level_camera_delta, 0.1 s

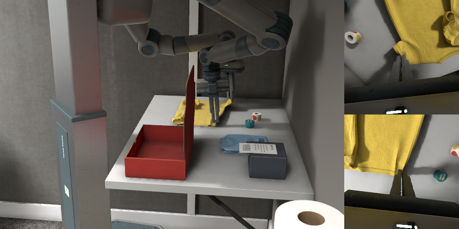R 173 605 1669, 10 99 -2, 99 -10 -12, 4. L 261 578 1889, 11 99 1, -86 9 51, 4. Base. Camera 634, 0 33 94, 100 0 0

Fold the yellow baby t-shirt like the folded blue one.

R494494501499500493502 L483485502500488494502 B500500500
